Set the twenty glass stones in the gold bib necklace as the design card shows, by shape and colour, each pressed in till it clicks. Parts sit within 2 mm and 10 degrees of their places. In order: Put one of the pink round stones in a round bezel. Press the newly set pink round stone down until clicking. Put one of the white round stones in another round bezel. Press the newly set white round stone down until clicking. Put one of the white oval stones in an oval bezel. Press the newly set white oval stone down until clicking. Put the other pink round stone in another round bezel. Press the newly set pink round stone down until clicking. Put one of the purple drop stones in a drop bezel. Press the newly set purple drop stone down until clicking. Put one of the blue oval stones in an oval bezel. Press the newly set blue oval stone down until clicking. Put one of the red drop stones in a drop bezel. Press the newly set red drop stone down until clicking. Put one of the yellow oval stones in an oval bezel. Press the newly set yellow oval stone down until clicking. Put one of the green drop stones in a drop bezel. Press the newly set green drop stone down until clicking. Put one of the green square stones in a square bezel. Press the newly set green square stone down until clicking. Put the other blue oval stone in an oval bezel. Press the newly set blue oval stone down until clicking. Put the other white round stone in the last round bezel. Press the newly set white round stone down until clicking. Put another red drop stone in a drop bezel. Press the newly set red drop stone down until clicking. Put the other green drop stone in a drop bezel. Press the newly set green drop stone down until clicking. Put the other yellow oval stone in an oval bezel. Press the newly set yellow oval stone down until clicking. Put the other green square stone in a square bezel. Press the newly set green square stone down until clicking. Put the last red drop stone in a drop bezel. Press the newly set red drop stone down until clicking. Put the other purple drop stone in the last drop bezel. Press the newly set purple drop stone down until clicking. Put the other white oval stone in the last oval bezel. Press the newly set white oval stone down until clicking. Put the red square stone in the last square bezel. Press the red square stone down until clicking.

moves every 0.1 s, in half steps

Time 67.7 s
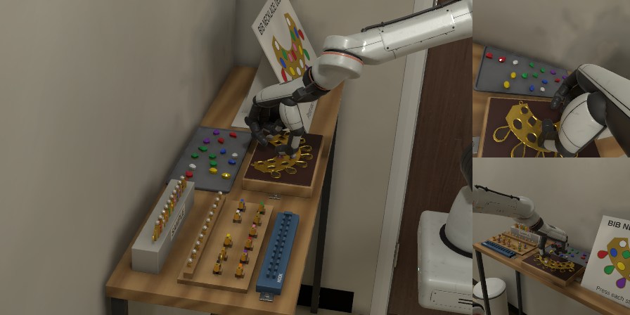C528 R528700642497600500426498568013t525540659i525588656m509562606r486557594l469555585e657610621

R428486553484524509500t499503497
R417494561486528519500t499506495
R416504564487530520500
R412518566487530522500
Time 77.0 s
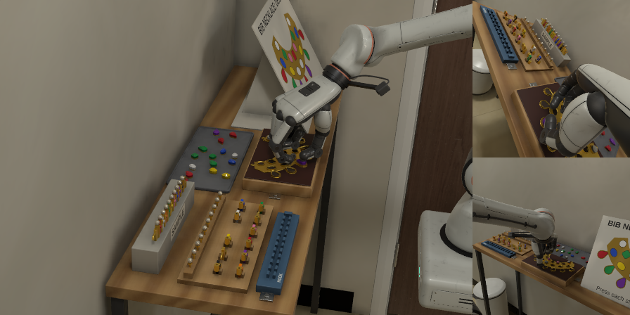C528 R541702629490599495412489454004t525549651i525587657m509562605r486557594l470556584e665612614

R499498498t499494507
R488490503502494495500t500493506
R469488508512488487500
R440488518518478486500t500497501
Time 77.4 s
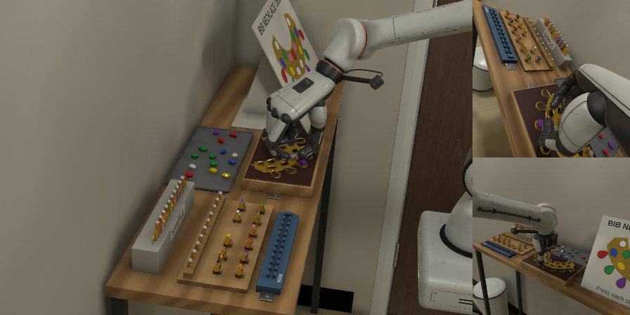C528 R538700630495600499414495450010t524543658i525587657m509562605r486557594l470556584e660611616

R412486527516468498500t500503497
R395490534512460508500
R394498536509458511500t500504497
R409512532509466511500
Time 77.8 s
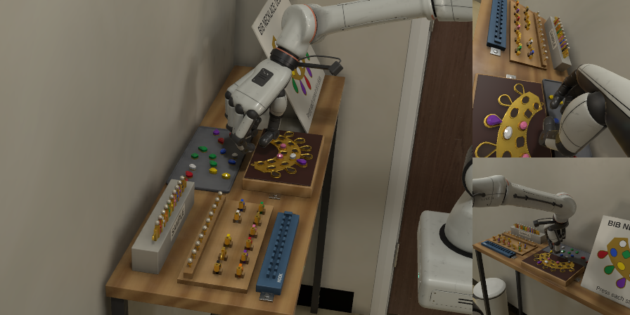C528 R516698638492599509432501427007t524546655i525587657m509562605r486557594l470556584e635610626

R434526524506476510500
R463532515503484507500
R486534508
R498530501
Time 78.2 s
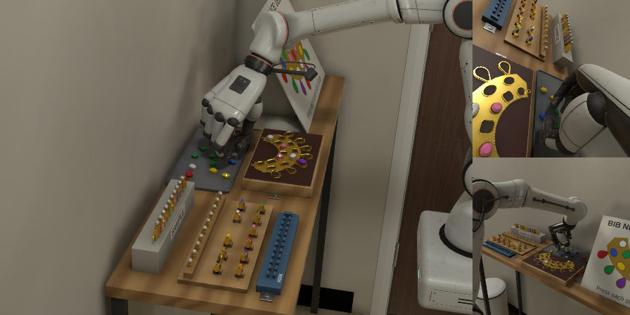C528 R506705641488599510442501419006t524547655i525587657m509562605r486557594l470556584e623613630

R504524499
R504514500
R503504501
hold
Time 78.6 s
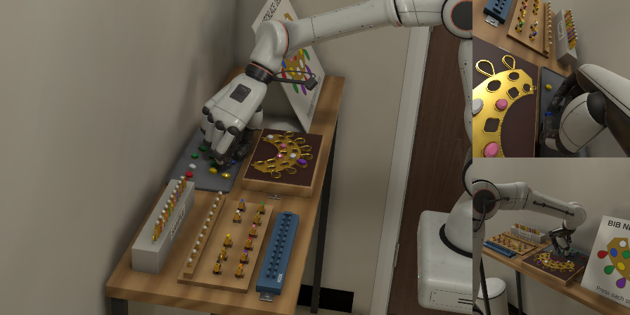C528 R506708641487599511442501419006t524547655i525587657m509562605r486557594l470556584e622613631

hold
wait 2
R501504502t500502500i500497500
R500510504t500504500i500495500
R500508504
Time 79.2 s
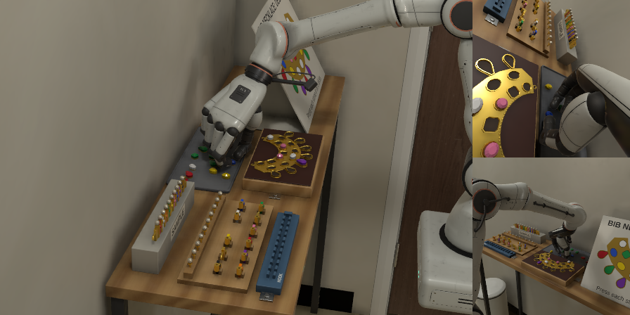C528 R506710642487599510441501419004t524548655i525585657m509562605r486557594l470556584e622614631

Rt500504500i501495500
Rt500503500i501495500
Rt500503500i501495500
Rt500499499i500499499
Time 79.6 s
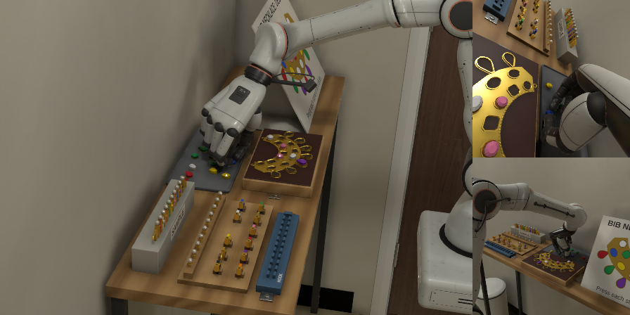C528 R506710642487599510441501419000t524552655i526580658m509562605r486557594l470556584e621614631

Rt500501498i500498498m500500499r500500498l500500499
Rt500502498i500497498m500500495r500500496l500500496
Rt500503499r500500496
R502496499m500500495r500500496l501501496
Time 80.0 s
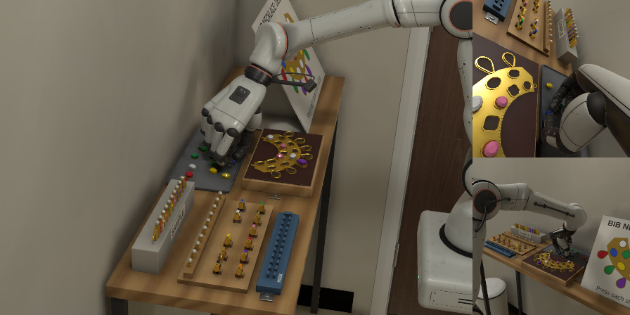C528 R506710642487599510441501419000t524552654i526579656m509562601r486557590l470556581e621614631

R503482501m500500496r500500496l501501497
R509462505500502500500m500500496r500501496l501501497
R526438517500506500500t501503499m500500496r500501497l500501497
R548420534500508500500r500502498
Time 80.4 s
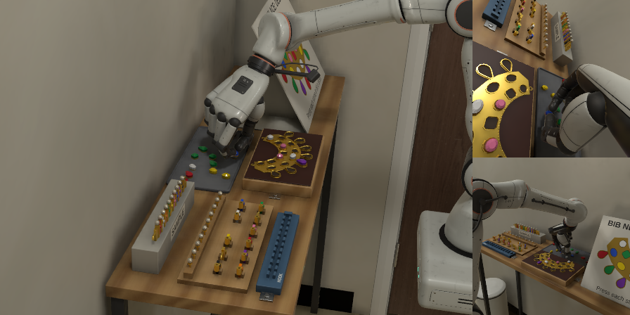C528 R508702644487598511440501420000t524552654i526579656m509562596r486558586l470557577e626612630

R570422550498512501500m500500499l501500500
R582440560500516500500t500502499m500500501l501500501
R586490563501516497500r500500501
R583536561500514496500r499500500
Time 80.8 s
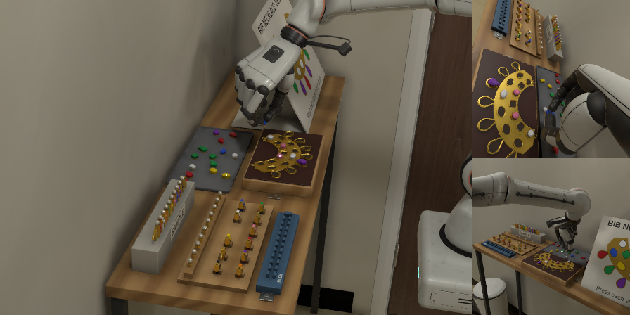C528 R525691656486598512432499427000t525552654i526579656m509562596r486559585l470558577e641610625

R564556546499512496500t500503499i500497499m500501500
R542548529501508497500m500501499r500500499l500500499
R523528514r500501498
R508508503m500500499
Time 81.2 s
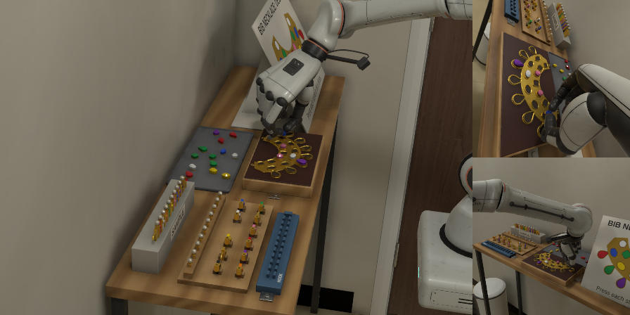C528 R535700663487598513427499431000t524552655i526579657m509563595r486559585l470558577e644609623

hold
hold
R499504503499502498500m500500501r500499501l501500501
R499506503m500500502
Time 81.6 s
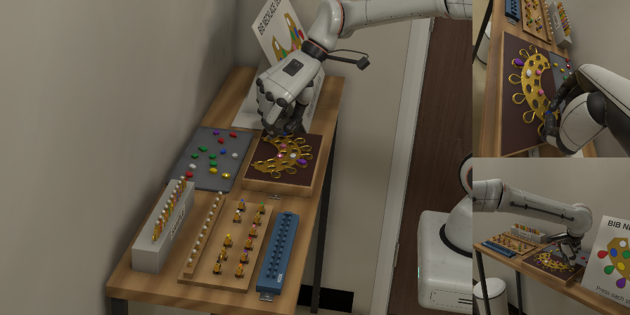C528 R535701663489599513427500432000t524552655i526579657m509562594r486559584l469558576e644610624

R499506503
R500504500
R502504499
R502504499
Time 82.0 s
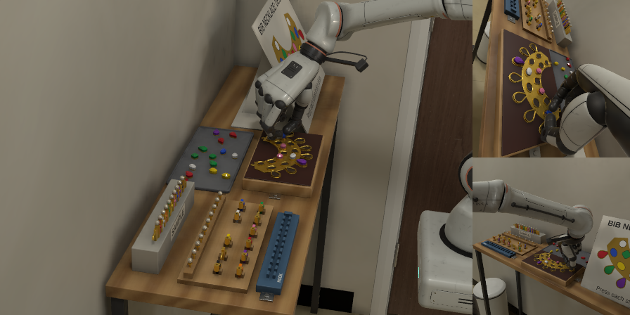C528 R534702663489599513427501432000t524552655i526579657m509562596r486559585l470558577e643610624

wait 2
Rt500502499i500498499r500500501
Rt500501500i500499500r500500501
Rt500499500i500501500r500500499
Rt500498500i500502500r500500499
